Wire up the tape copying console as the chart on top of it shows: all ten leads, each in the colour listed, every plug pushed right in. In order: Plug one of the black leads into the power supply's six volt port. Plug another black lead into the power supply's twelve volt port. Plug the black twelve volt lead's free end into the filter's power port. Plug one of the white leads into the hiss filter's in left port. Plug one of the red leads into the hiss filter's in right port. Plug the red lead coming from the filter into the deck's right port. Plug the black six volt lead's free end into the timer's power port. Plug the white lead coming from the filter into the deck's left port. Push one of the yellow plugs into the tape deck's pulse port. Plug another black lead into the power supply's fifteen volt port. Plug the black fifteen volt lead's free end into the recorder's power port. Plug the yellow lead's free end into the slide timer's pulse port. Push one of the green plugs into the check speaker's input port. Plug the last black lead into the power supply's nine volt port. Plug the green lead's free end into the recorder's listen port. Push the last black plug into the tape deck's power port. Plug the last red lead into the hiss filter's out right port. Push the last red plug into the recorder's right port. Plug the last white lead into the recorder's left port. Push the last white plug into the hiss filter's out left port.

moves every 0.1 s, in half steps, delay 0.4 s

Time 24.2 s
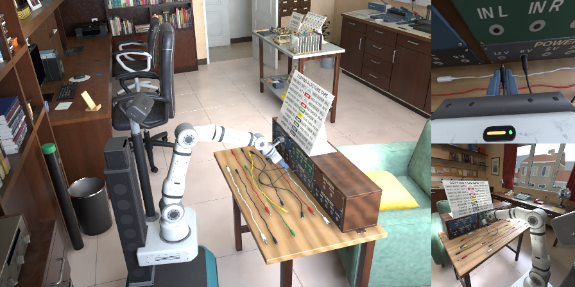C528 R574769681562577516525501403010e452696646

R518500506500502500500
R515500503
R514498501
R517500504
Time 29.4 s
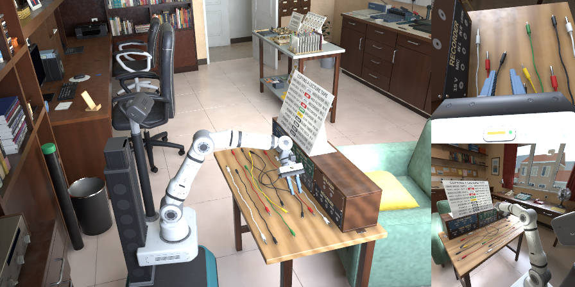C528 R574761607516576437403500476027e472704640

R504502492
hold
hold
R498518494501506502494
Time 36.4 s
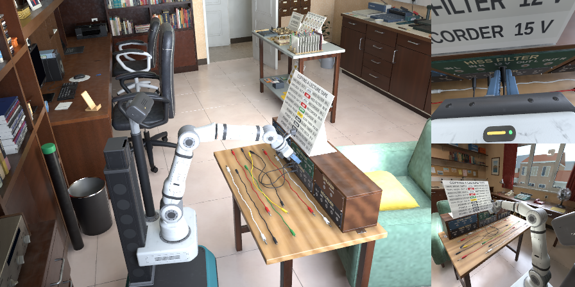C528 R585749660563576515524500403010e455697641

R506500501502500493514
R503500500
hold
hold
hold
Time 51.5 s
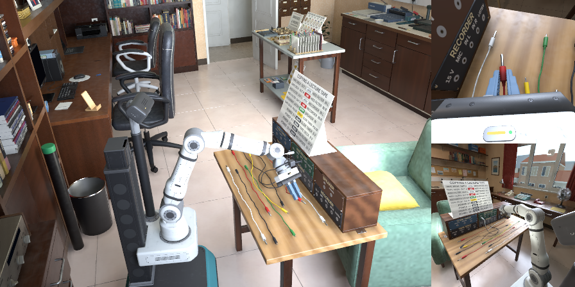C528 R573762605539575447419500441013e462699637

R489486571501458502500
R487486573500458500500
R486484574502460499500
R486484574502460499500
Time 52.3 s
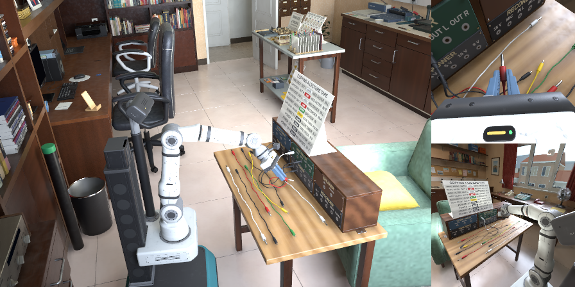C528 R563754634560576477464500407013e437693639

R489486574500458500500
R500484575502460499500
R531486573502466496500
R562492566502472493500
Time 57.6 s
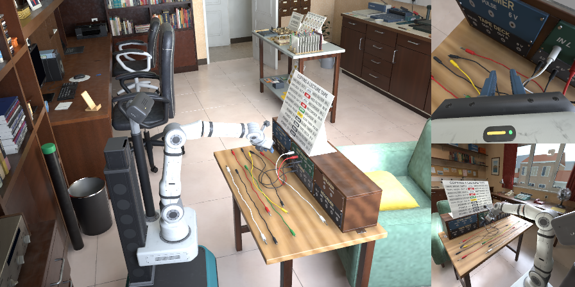C528 R552751694538577552581499442027e440693642

R482516551500460500500
R482514551502460499500
R482516551501460502500
R485518548501460502500
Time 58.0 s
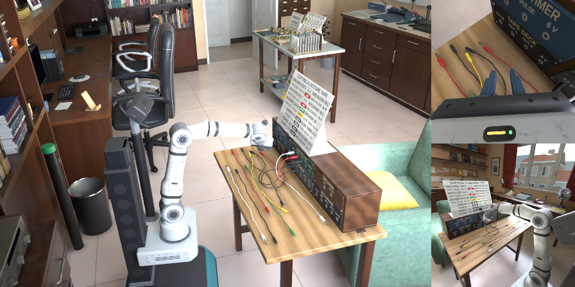C528 R548754705521577560594499467027e447695644

R494518552500460500500
R502518553500460500500
R511522554500462500500
R516522551501464502500
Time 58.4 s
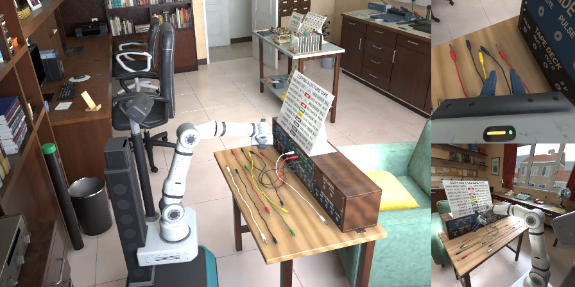C528 R545757715503577564600500495027e455698648

R518518540501472502500
R516514528500480500500
R507504515
R502502506
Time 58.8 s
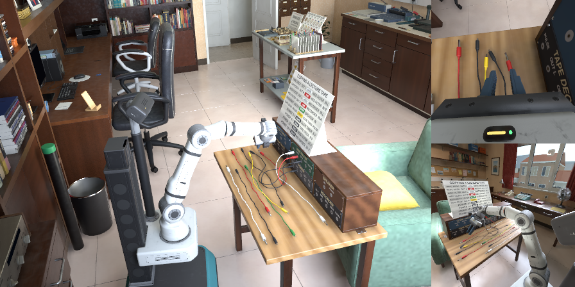C528 R545761726485577562597500524027e468704655

hold
hold
R497516505500500500497
R495536512
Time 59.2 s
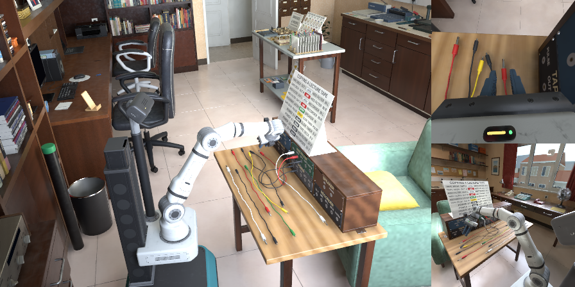C528 R548764733475577559592500538027e477710661

R494552515
R496554511
R498546504
R498534501
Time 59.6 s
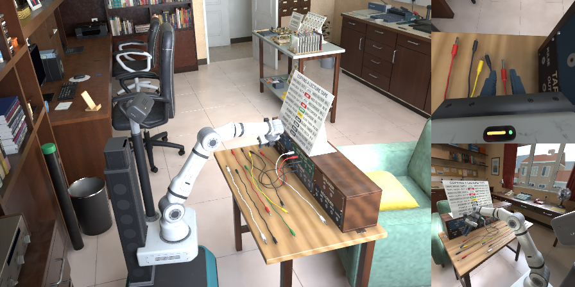C528 R548765733476577559592500538027e477710661

R500516500
hold
R500500500
R500500500500500500477
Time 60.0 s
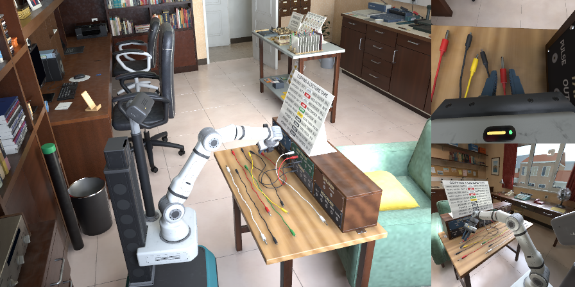C528 R547776735475577559592500538024e478711662

hold
hold
hold
hold
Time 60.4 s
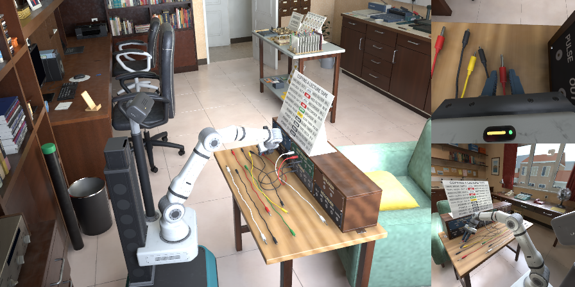C528 R547778735475577559592500538024e478712663

hold
hold
hold
R492476496
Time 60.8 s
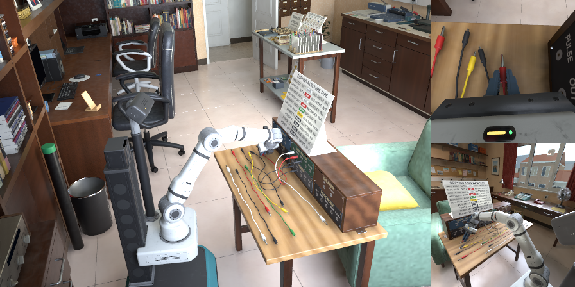C528 R547778735475577559592500538012e478712663

R485452494500502500500
R485428491500514500500
R493426488501528502500
R501434486501536502500
R507454486500538500500
R510478487498540501500
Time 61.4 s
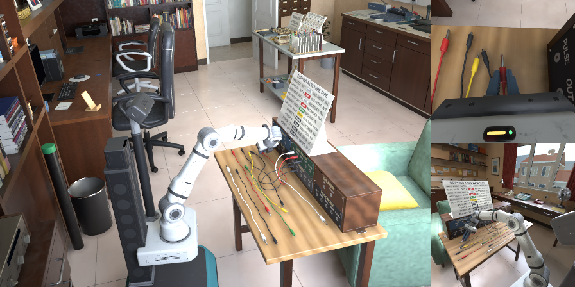C528 R545773735476577559593500538012e476710662

R509490485500540500500
R510498487500540500500
R510500487500540500500
R510500484500540500500
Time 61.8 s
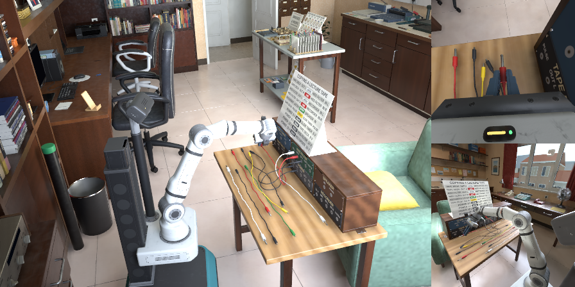C528 R545761732489577563599500516012e467704657

R509498482500540500500
R510498484497540500500
R510500484497540500500
R509500482500540500500
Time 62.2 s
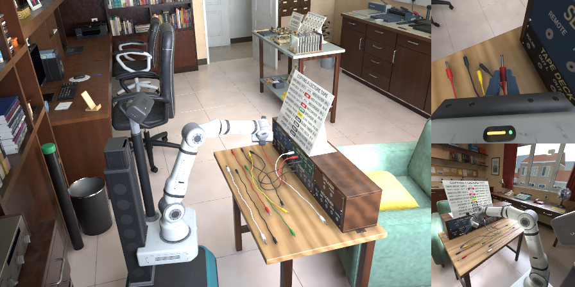C528 R547760730508577564599501487012e459699654

R508500481500542500500
R508500481500542500500
R509500482500540500500
R509498482498540501500
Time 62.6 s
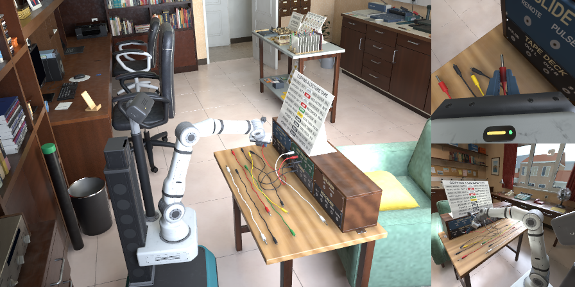C528 R549760726525577558591501459012e452697651

R509500480498540501500
R508500481500540500500
R509504480500542500500
R509514480500542500500
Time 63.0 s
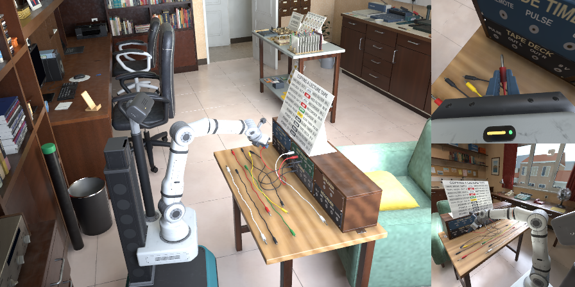C528 R551760722541577549576501435012e446695650

R509524480500540500500
R513534481500540500500
R520540486498536501500
R529536494498524501500
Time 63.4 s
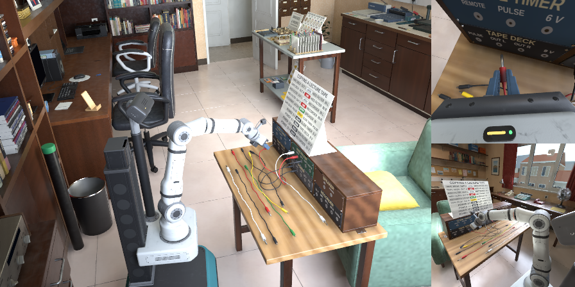C528 R553760718553577535554500416012e444695650

R535524502500512500500
R524512504
R510504502
hold
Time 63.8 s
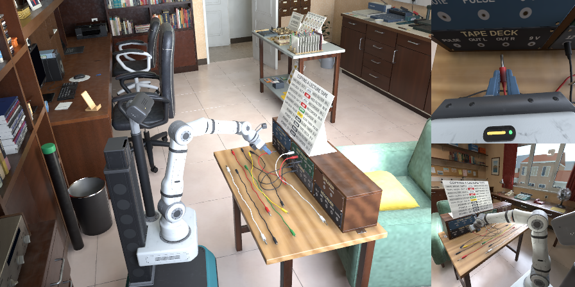C528 R556766715560578518529500404012e446696653

hold
R507498502500502500500
R515498503
R517498504
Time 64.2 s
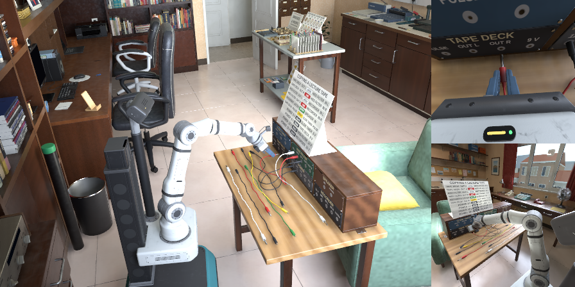C528 R560770715561578515524500403012e450697656

R514498504
R511498504
R513500503
R515500503
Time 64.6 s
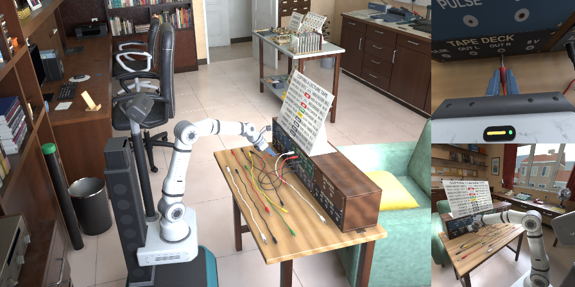C528 R562770715561578515523500403012e452698656

R519500505
R519498505
R519498505
R522498505
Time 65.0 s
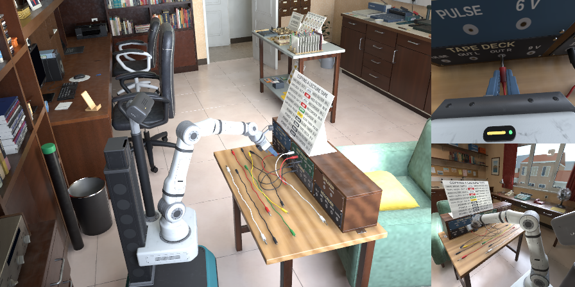C528 R565770716561578514523500403012e454699658

R522498505
R529500507
R532500507
R533500509
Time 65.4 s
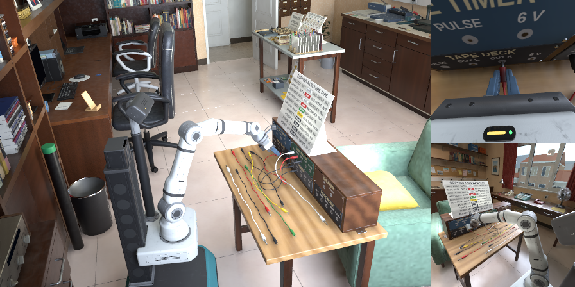C528 R568770717561578514523500403012e457700659

hold
hold
R510498502
R503498500502500496514
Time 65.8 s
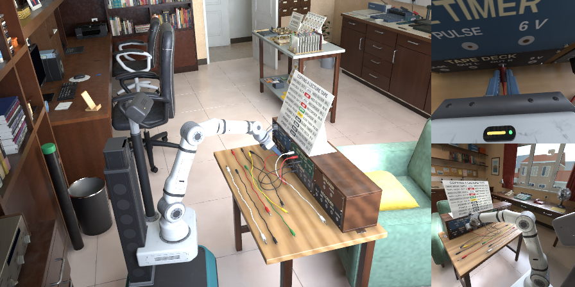C528 R570770718559579514523500403012e459701660

hold
hold
hold
R496496501
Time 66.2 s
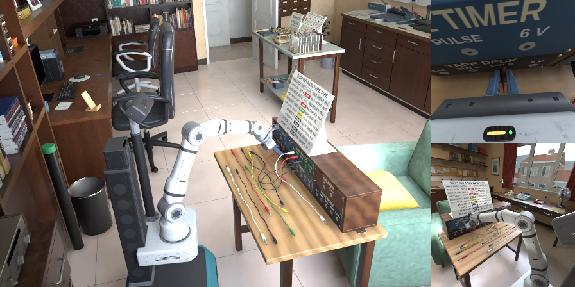C528 R571770718560579514523500403012e460701660

R481484495
R462470492500498500500
R448458494500490500500
R443458500500478500500
